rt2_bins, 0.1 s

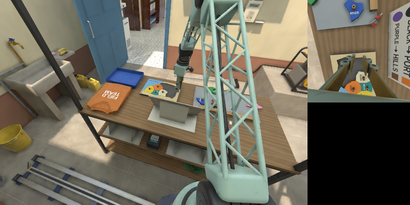R 846 -284 98, 1 0 -100, -66 76 0, 32. Base. Camera 57 186 826, 67 -21 -71, -30 -95 0

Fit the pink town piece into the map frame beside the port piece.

0 119 112 129 128 128 129 209 128 128 128
